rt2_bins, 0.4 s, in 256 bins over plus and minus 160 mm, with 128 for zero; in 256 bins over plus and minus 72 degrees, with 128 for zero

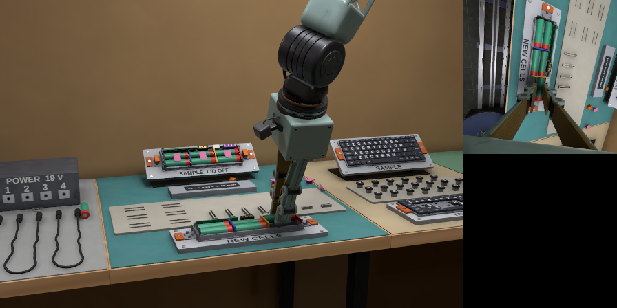R 683 -239 48, 0 -36 -93, 1 -93 36, 16. Base. Camera 1064 738 421, -26 -93 -24, -96 27 0

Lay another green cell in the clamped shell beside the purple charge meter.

0 128 128 128 128 128 128 209 128 128 128
